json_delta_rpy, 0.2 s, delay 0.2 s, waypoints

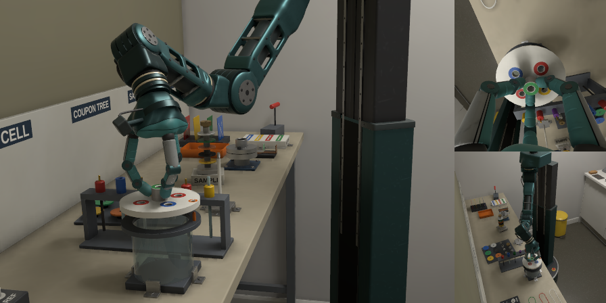R 464 349 165, 2 1 -100, 32 -95 0, 20, tips 0 -18 151, 17 10 151, -16 9 151. Base. Camera 556 1210 423, -23 -95 -23, -97 25 -3

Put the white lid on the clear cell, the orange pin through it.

{"arm": {"position": {"x": 0.4, "y": 1.5, "z": -12.1}, "rotation": {"roll": 0.2, "pitch": -0.1, "yaw": 0.5}, "grip": 0.04, "thumb": {"thumb_x": 0.0, "thumb_y": 17.9, "thumb_z": -10.1}, "index": {"index_x": -25.0, "index_y": -16.0, "index_z": -17.0}, "middle": {"middle_x": 23.0, "middle_y": -12.0, "middle_z": -15.0}}, "base": {"forward": 0.5, "left": 0.0, "turn_left": 0.0}}
